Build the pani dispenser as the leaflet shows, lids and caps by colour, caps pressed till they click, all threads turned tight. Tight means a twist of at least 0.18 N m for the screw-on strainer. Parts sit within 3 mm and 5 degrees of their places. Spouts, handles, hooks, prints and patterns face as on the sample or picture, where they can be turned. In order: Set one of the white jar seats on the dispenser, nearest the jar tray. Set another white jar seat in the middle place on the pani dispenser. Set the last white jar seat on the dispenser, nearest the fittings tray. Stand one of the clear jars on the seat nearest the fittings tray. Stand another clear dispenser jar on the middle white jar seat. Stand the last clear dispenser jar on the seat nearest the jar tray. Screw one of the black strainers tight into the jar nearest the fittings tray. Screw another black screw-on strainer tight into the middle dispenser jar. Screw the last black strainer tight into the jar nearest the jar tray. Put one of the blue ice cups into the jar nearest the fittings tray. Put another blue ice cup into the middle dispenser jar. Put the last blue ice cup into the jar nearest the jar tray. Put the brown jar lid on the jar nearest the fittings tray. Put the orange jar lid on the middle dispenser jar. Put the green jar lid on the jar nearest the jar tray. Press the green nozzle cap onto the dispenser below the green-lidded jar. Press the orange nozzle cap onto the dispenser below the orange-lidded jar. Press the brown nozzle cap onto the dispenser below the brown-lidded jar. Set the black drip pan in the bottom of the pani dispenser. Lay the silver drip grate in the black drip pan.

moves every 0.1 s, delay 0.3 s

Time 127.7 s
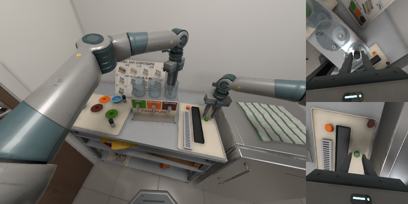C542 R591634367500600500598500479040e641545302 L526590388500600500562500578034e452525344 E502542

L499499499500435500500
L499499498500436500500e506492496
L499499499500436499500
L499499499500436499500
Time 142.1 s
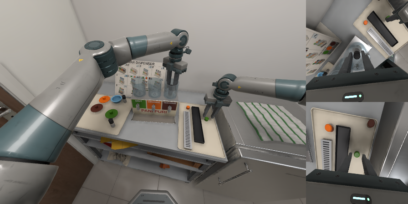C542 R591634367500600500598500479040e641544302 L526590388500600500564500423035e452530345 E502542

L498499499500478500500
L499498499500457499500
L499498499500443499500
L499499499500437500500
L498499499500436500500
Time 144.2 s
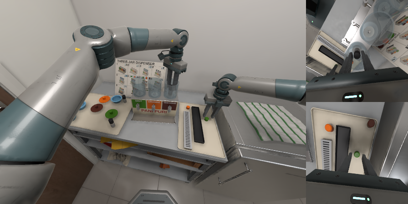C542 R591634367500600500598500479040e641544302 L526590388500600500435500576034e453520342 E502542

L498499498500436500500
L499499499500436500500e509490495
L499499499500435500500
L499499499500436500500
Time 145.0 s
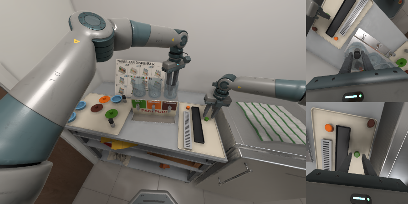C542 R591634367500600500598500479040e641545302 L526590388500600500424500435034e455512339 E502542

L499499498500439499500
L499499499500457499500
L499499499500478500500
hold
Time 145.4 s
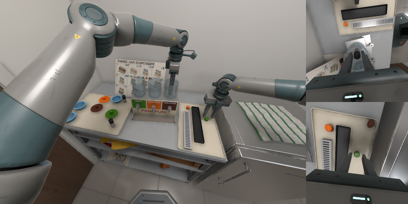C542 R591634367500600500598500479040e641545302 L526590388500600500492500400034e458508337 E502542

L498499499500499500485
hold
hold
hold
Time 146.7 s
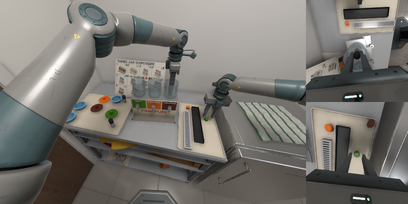C542 R591634367500600500598500479040e641545302 L526590388500600500479500402025e457509337 E502542

L498499499501564500500
L499499499501565500500
L499499499501565500500
L499499500501564500500
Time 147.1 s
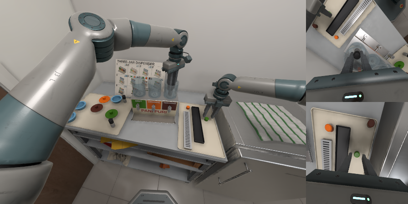C542 R591634367500600500598500479040e641544302 L526590388500600500416500445025e455513340 E502542

L499499500501564500500
L499499500501564500500
L499499500501565500500
L499499500501565500500
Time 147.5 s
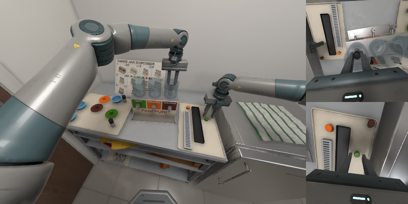C542 R591634367500600500598500479040e641544302 L526590388500600500402500521025e453517341 E502542

L499499499501564500500
L500499499501564500500
L500499499501564500500e502508502
L500499499501565500500
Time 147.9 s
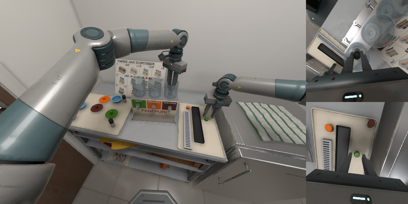C542 R591634367500600500598500479040e641545302 L525590388500600500446500584025e453521343 E502542

L500499499501565500500
L500499499501565500500
L500499499501564499500
L500499498501564499500
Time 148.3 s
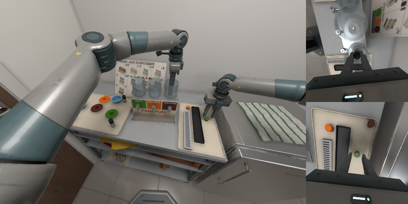C542 R591634367500600500598500479040e641545302 L525590388500600500521500598025e452524344 E502542

L500499498500564499500
L500499498500565499500
L499499498500565499500
L499499498500565499500
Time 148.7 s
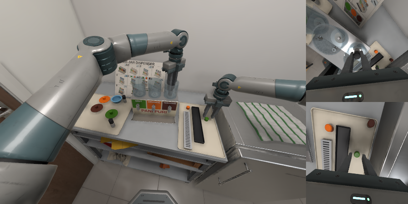C542 R591634367500600500598500479040e641545302 L525590388500600500584500555025e452527344 E502542

L499499498500564500500e502505500
L499499498500564500500
L499499498500561500500
L499499498500543500500
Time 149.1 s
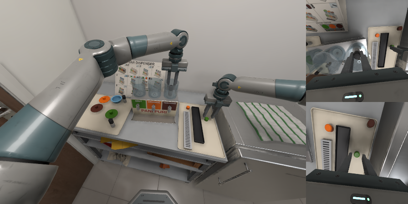C542 R591634367500600500598500479040e641545301 L525590388500600500598500479025e452529345 E502542

hold
hold
hold
hold
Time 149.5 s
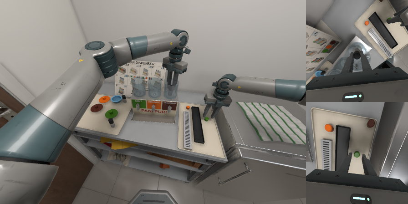C542 R591634367500600500598500479040e641545301 L526590388500600500565500424025e452530345 E502542

L498499498500500500510
L498499498500500500509
hold
L499499499
L499499499500488499500
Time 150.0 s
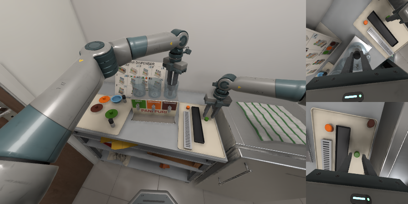C542 R591634367500600500598500479040e641544302 L526590388500600500564500423034e452530345 E502542

L499499499500468499500
L499499499500449500500
L499499499500439500500
L499499499500436500500
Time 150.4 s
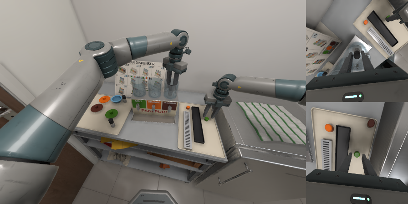C542 R591634367500600500598500479040e641545302 L526590388500600500566500425034e451530345 E502542

L499499499500436500500
L498499499500436500500e503494498
L499499499500436499500
L499499498500435499500
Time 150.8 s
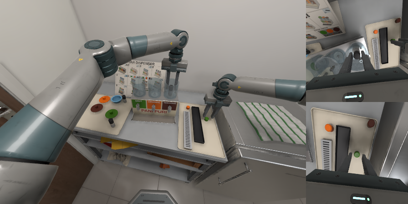C542 R591634367500600500598500479040e641545302 L526590388500600500598500482034e452529345 E502542

L499498498500435499500
L499498499500436500500
L499499499500436500500
L499499499500436500500
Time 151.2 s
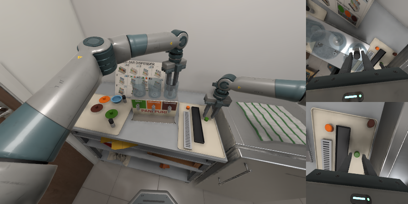C542 R591634367500600500598500479040e641545302 L526591388500600500582500557034e451527345 E502542

L499499498500436499500e504493498
L499499499500436499500
L499499499500436499500
L499499499500435500500
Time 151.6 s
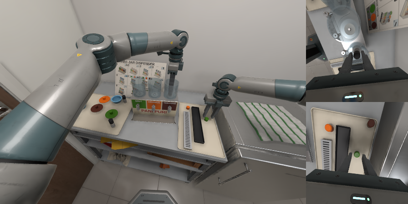C542 R591634367500600500598500479040e641545302 L526591388500600500518500598034e452525344 E502542

L499499499500435500500
L499498499500436500500
L498499498500436500500
L498499498500436500500e506490495
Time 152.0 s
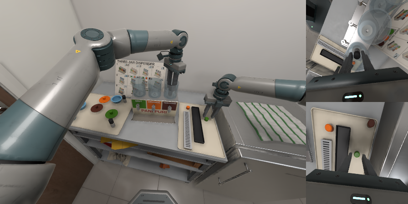C542 R591634367500600500598500479040e641545302 L526591388500600500443500582034e452521343 E502542

L499499499500436499500
L499498499500436500500
L499499499500436500500
L499499499500435500500
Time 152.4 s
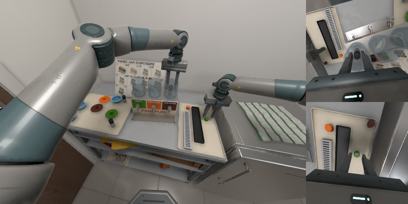C542 R591634367500600500598500479040e641545302 L526591388500600500402500518034e453518342 E502542

L499499499500435500500
L499499498500436500500
L498498498500436500500
L498499499500436500500
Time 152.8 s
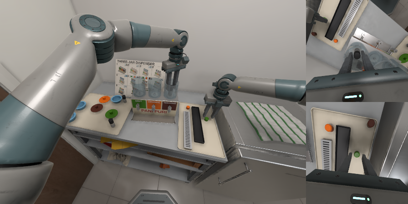C542 R591634367500600500598500479040e641545302 L526590388500600500417500444034e455514340 E502542

L498498499500436499500
L499499499500448499500
L499499498500468500500
hold
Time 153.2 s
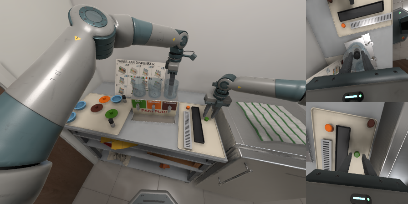C542 R591634367500600500598500479040e641545302 L525590388500600500482500402034e457510338 E502542

hold
L499499499500500500485
hold
hold
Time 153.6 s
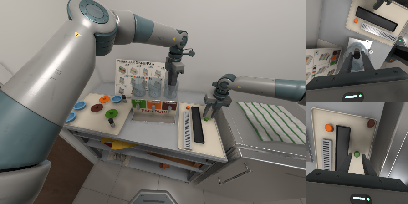C542 R591634367500600500598500479040e641545302 L526590388500600500529500404034e458507336 E502542

hold
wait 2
L499499499500522500500
L499499499500544500500
L499499499500560500500e497513506
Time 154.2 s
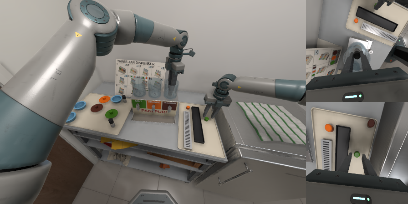C542 R591634367500600500598500479040e641545302 L526590388500600500529500404025e458507336 E502542

L499499499500563500500
L499499499500564500500
L499499499500564500500
L499499499500564500500
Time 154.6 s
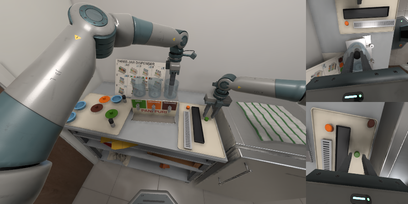C542 R591634367500600500598500479040e641545302 L526590388500600500478500402025e457510338 E502542

L499499499500564500500
L499499499500564500500
L499499499501564500500
L499499499501564500500
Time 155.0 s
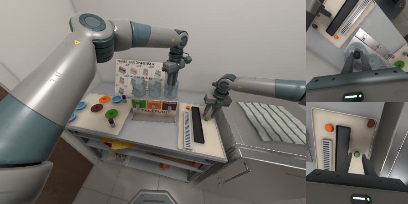C542 R591634367500600500598500479040e641545302 L526591388500600500416500446025e455514340 E502542

L499499499501565500500
L499499499501565500500
L499499499501564500500
L499499499501564500500e502509503
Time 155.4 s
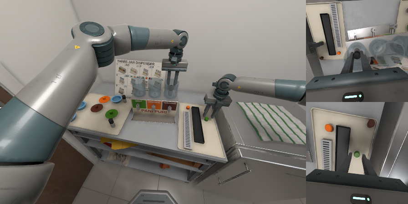C542 R591634367500600500598500479040e641545302 L526591388500600500402500521025e453518342 E502542

L499499499501564500500
L499499499501565500500
L499499499501564500500
L499499499501564500500
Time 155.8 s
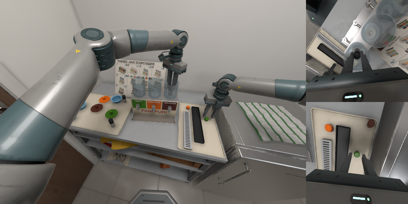C542 R591634367500600500598500479040e641545302 L525591388500600500446500584025e452521343 E502542

L499499499501564500500
L499499499501565500500
L499499499500565500500
L499499499500564500500
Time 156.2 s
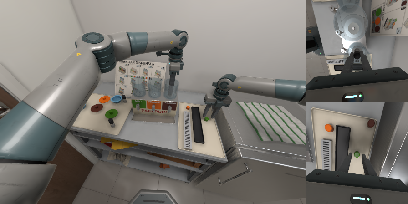C542 R591634367500600500598500479040e641545302 L525591388500600500521500598025e452524344 E502542

L499499499500564500500
L499499499500564500500
L499499499500565500500e502506500
L499499498500565500500
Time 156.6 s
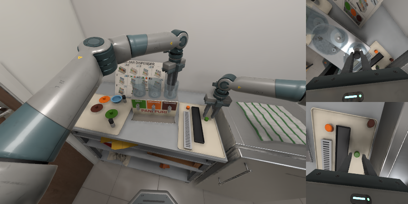C542 R591634367500600500598500479040e641545302 L525591388500600500584500554025e452527345 E502542

L499499498500567500504
L499499498501567500500
L499499498500564500500
L499499499500545500500
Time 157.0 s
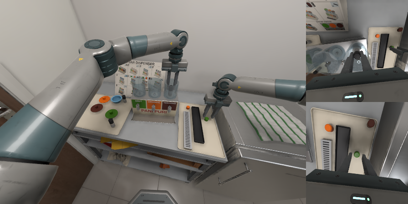C542 R591634367500600500598500479040e641545302 L525591388500600500598500482026e452529345 E502542

L498499498500525500500
hold
hold
hold
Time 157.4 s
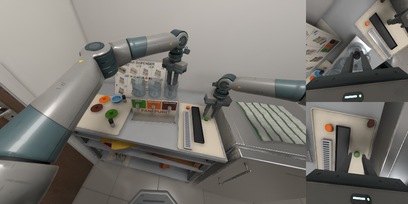C542 R591634367500600500598500479040e641545302 L526591388500600500568500426026e451531345 E502542

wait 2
L499500499500502500513
hold
L499499499
hold
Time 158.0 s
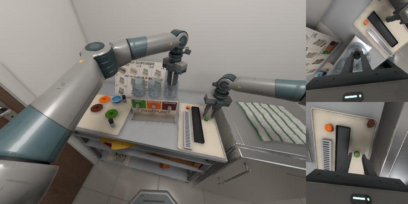C542 R591634367500600500598500479040e641545302 L526591388500600500565500424025e451531345 E502542

hold
L499499498
hold
hold
hold
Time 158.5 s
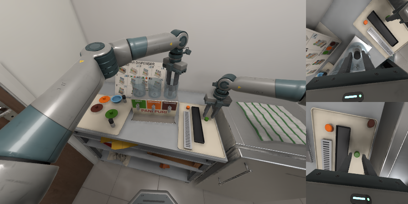C542 R591634367500600500598500479040e641545302 L526591388500600500563500423038e452531345 E502542

L499491499500495500500
L499481499500490500500
L499466499500484500500
L496457497500480500500
L486454492500478499500
L473458486500478500500
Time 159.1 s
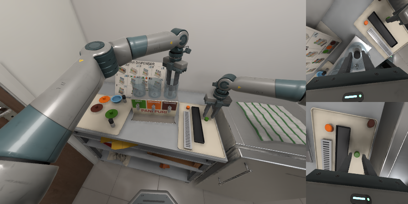C542 R591634367500600500598500479040e641545302 L526588388500600500567500426038e452530345 E502542

L460471479500478500500e456479497
L451484476500477500500
L448496474500476500500
L448503474499476500500
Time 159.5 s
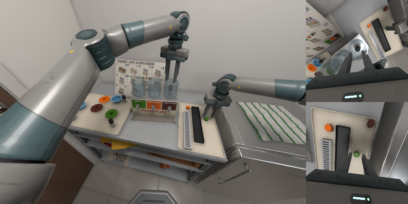C542 R591634367500600500598500479040e641545302 L522574386500600500583500445038e448521343 E502542

L450513475499476500500
L451521476499476500500
L451529477499476500500
L453531478499476500500
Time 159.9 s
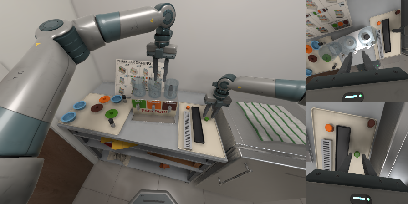C542 R591634367500600500598500479040e641545302 L505571378500600501596500471038e428516342 E502542

L454532479499476500500e453513490
L456531480499476500500e455512488
L457529481499477500500
L459528483499477500500
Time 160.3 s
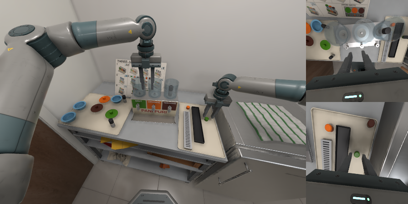C542 R591634367500600500598500479040e641545302 L488579370500600501600500500038e409520340 E502542

L460527485500476500500
L461526485500476500500
L463526486500476500500
L464524487499477500500
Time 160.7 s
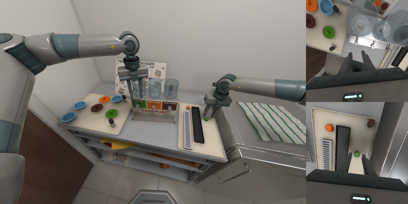C542 R591634367500600500598500479040e641545302 L473590364500600500596500529038e393524335 E502542

L466523489499476500500e471511484
L467522490500476500500
L468521490500476500500
L470520491500477500500
